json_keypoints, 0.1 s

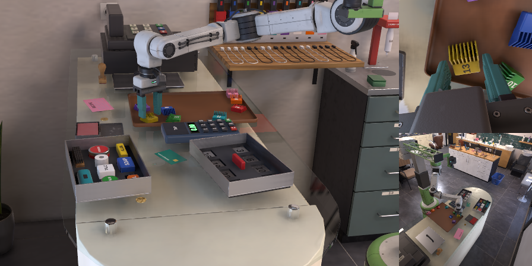R 899 -194 1035, 0 0 -100, -88 -47 0, 48. Base. Camera 1082 1466 1660, -19 -90 -38, -98 19 3
{"arm": {"points": [899.9, -194.0, 1154.9, 929.3, -177.7, 1034.8, 869.7, -209.8, 1034.9]}, "base": [0.0, 0.0, 0.000]}

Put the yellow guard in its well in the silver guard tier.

{"arm": {"points": [899.2, -193.6, 1146.4, 924.0, -180.8, 1026.4, 875.1, -207.2, 1026.4]}, "base": [0.0, -0.1, 0.000]}
